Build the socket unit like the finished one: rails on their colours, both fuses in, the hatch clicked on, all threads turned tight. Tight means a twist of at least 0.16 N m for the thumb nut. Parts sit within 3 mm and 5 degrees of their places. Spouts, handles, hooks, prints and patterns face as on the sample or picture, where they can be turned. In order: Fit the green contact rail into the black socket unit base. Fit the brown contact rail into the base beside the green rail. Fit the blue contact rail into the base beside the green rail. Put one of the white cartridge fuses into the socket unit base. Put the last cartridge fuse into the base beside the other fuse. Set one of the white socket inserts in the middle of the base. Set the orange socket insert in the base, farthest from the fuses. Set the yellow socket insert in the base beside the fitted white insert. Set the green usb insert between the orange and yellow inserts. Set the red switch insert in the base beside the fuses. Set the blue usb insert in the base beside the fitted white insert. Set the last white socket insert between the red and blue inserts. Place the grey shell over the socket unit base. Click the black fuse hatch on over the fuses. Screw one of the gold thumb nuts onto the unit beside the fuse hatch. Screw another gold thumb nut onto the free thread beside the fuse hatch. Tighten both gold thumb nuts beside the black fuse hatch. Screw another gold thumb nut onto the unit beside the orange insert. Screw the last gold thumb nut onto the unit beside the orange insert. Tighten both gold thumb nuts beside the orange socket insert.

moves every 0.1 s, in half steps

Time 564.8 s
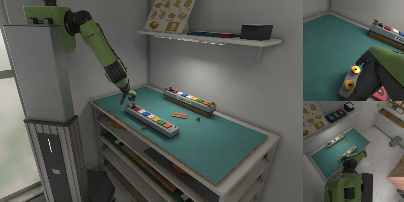C523 R459641572477596517572505569071t515488623i515606624m506543574r490540566e457561480

R500468500500500502500t500515501i500488501
R500466500t500512500i500489500
R500476500t500512500i500489500
R500488500t500513500i500489500
Rt500513500i500489500
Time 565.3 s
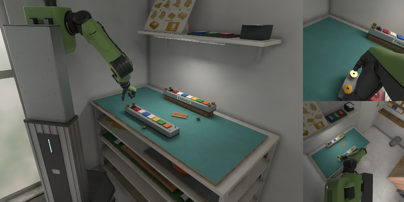C523 R459633572476596517572506569038t515510624i515584626m506543574r490540566e465555480

Rt500505500i500493500
Rt501508499i501491499m500500499r500500499
Rt500501500i500496500m501500500r500499500
Rt500502500i500497500
Rt501509498i501489498m500500499r500500499
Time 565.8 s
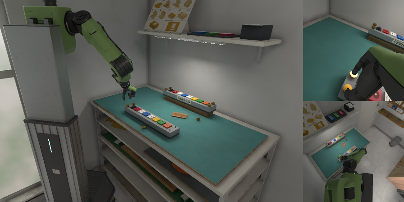C523 R459633572476596517572506569025t515519624i515574625m507543574r490540566e465555480

Rt500499500i499500500m499500500r500501500 B494500499
Rt500499500i499502500 B481500497
R499500496500500498500m500500501r500500501 B465500494
B453500492
R496496489502500500500 B448500492
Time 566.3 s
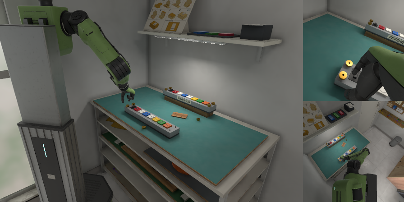C523 R457634558477596516573506568023t515520624i515573625m506543574r490540566e461555466

B451500492
B462500493
R502502510 B477500496
hold
hold
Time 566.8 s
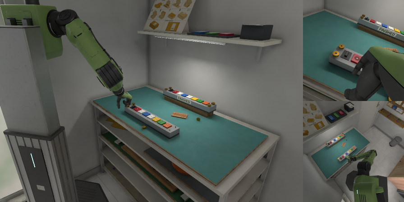C523 R454633538477596518574505567023t515520624i515573625m506543574r490540566e457555447

hold
hold
hold
hold
hold
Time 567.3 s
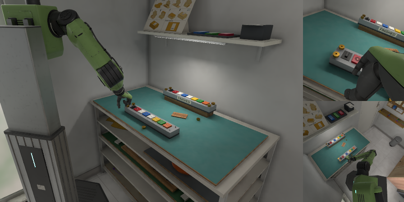C523 R455633539477596517574505567023t515520624i515573625m506543574r490540566e457555447

hold
R511500494495504497500
R522498486489510494500
R531502478487518494500
R536508475485524495500
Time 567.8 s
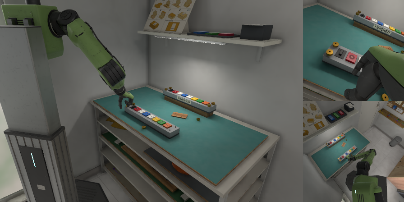C523 R459633536481597513579508561023t515520624i515573625m506543574r490540566e459554448

R538512475484528493500
R536512477487532494500
R533512478489532496500
R531514480491532496500
R531514480493532495500
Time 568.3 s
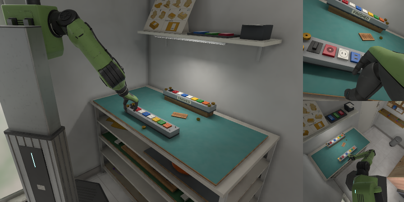C523 R469637530488599506593509535023t515520624i515573625m506543574r490540566e458557450

R531512480493534497500
R531512480495534497500
R529514480495532497500
R529514480495532495500
R529514480495532495500
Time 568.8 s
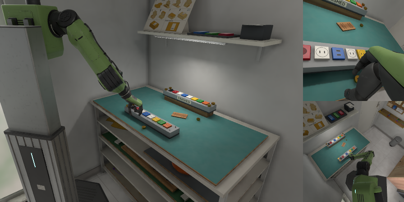C523 R477641524493600504600507503023t515520624i515573625m506543574r490540566e456561453

R529514482495532495500
R529516480497534494500
R527516481497534494500
R527518481495532495500
R527520483495532495500
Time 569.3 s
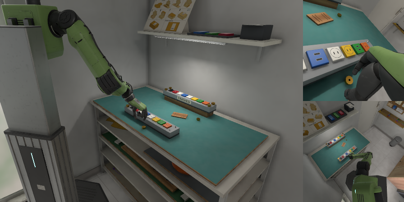C523 R485646518499600501596502472023t515520624i515573625m506543574r490540566e453567457

R526522485497530494500
R520522486497524496500
R514520489498518498500
R507512495
hold
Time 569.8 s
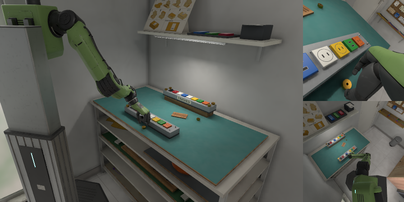C523 R489652515501600499589498454023t515520624i515573625m506543574r490540566e451572462

hold
R500506498502504500500
R502516498502510500500
R502522498500512502500
R500522500500510502500
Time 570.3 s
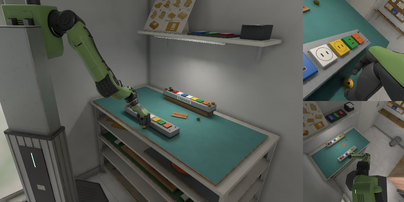C523 R490655515501600500586499449023t515520624i515573625m506543574r490540566e450573464

R498520500500510502500
R500516500500510500500
R500508500500506500500
hold
hold
R500500500
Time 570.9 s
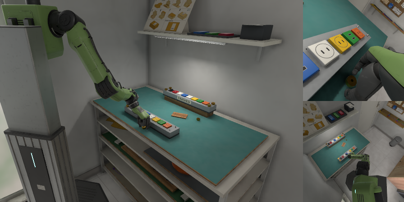C523 R490658515500600500582500443023t515520624i515573625m506543574r490540566e448576467

Rt500504500i500497500
Ri500496500
Rt500504500i500496500
Rt500503500i500496500
Rt500503500i500496500
Rt500503500i500496500
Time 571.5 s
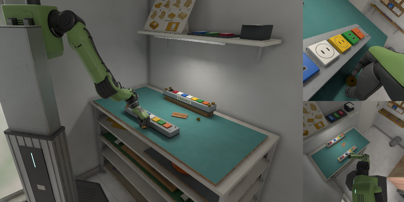C523 R490658515500600500582500443015t515525624i515568625m506543574r490540566e448576467

Rt500503500i500496500
Rt500503500i500496500
Rt500503500i500495500
Rt499500500i500499500
Rt500505499i501494498m500500499r500500499
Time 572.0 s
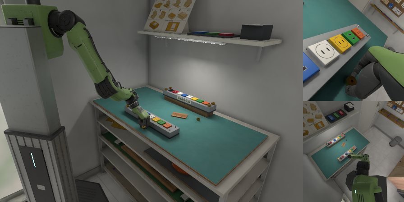C523 R490658515500600500582500443011t515528624i515564626m506543574r490540566e448576467

Rt501511497i502489496m500500497r500500497
Rt501514496i502487496
Rm500500497r500500497
Rt501514496m500500497r500500497
Ri502487496m500500497r500500497
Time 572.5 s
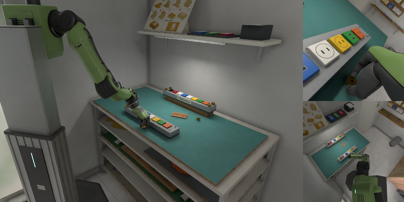C523 R490658515500600500582500443009t515529624i516563625m506544570r490540562e448576467

Rm500500497r500500497
R500496500
R500474500499498496500m500500497r500501497
R504450497497492492500
R513448494497480492500m500500497r500501498
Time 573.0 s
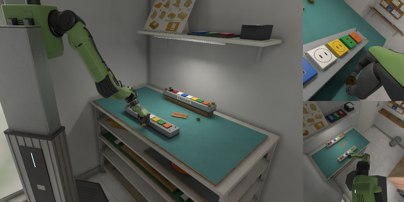C523 R490652515503600499584497446009t515529624i516563625m506544566r490541558e450573464

R523456492497470494500
R528468489495466497500t502513497m500501498r500501499
R528476489495464497500
R528482489496464499500
R528484489496464499500
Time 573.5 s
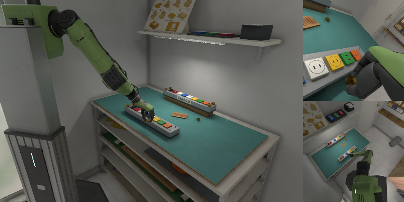C523 R498644512507600497596492475010t516529624i516563625m507545563r490542556e460560456

R530486488496464499500
R530488488494464499500
R532490488494464501500
R532490488492464501500
R532490488490466502500
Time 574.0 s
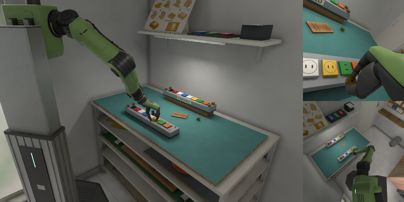C523 R506641508508599493599492509010t516529624i516563625m507545563r490542556e470545454

R532490488491466504500
R532492488491466504500
R532494488489466504500
R532496488489466506500
R531496490489466508500
